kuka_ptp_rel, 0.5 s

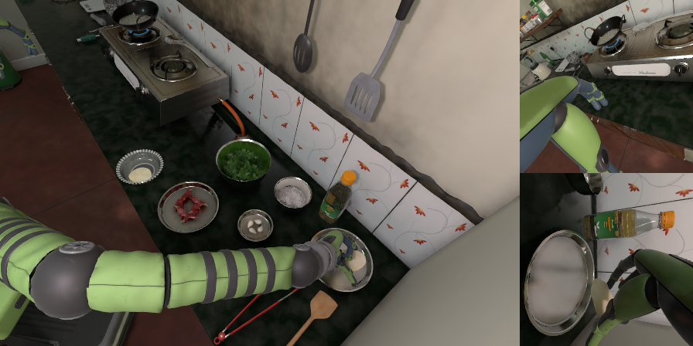R joints 120 46 60 62 -2 21 -113, 131 -1103 91, -9 -73 -68, 99 -13 0, 51, tips 15 -5 144, 15 88 144, 7 34 73. L joints -46 20 2 101 -50 56 68, 516 -65 297, 0 0 -100, -100 0 0, 118, tips 15 27 141, 23 -110 144, 6 -110 144. Torso joints 370. Camera -156 -846 780, 62 2 -78, 12 -99 7

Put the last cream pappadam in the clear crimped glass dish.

R: PTP_REL {A1 8.72, A2 -11.83, A3 4.55, A4 19.34, A5 3.80, A6 -1.27, A7 4.64}
R: GRIP(36.0)
